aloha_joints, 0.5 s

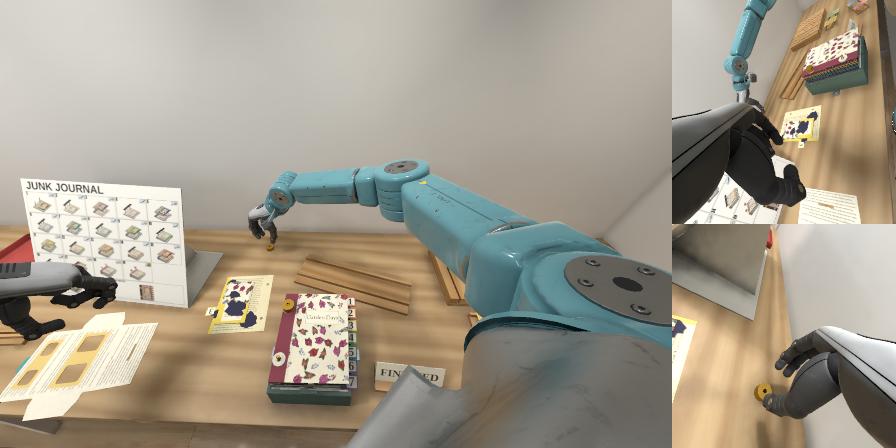R joints 84 36 -94 61 77 -38 16, 672 -265 56, 0 0 -100, 97 26 0, 36, tips 15 21 124, 24 72 125, 6 72 125. L joints 87 30 -70 75 104 -76 -48, 548 102 202, 0 0 -100, -1 100 0, 20, tips 17 -22 106, 17 -71 108, 6 -43 74. Torso joints 293. Base. Head -43 40. Camera 136 -58 557, 56 -52 -64, -68 -73 0
[1.516, 0.527, -1.217, 1.314, 1.814, -1.330, -0.838, 0.21, 0.017, -0.022, 0.106, 0.017, -0.071, 0.108, 0.006, -0.043, 0.074, 1.474, 0.631, -1.641, 1.058, 1.336, -0.669, 0.276, 0.37, 0.015, 0.021, 0.124, 0.024, 0.072, 0.125, 0.006, 0.072, 0.125, 0.293, 0.000, 0.000, 0.000, -0.750, 0.701]

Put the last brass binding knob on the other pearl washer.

[1.516, 0.526, -1.217, 1.312, 1.815, -1.330, -0.839, 0.21, 0.017, -0.022, 0.107, 0.017, -0.071, 0.108, 0.006, -0.044, 0.074, 1.441, 0.612, -1.638, 1.015, 1.328, -0.636, 0.264, 0.37, 0.015, 0.022, 0.124, 0.024, 0.072, 0.125, 0.006, 0.072, 0.125, 0.293, 0.000, 0.000, 0.000, -0.749, 0.701]
